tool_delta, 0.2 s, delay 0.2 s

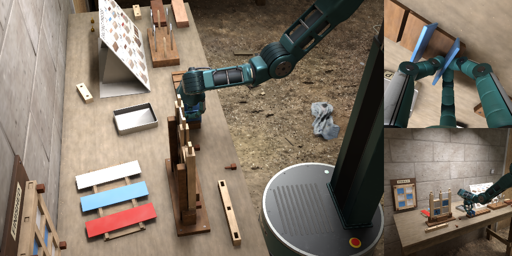R -21 1066 1169, -1 99 14, 17 14 -98, 3, tips 0 -13 153, 7 4 152, -7 4 152. Base. Camera 1926, -1 70 72, 100 2 0

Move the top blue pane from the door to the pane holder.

R500500500500500500514t500495499i509505500m491505500 B500500500
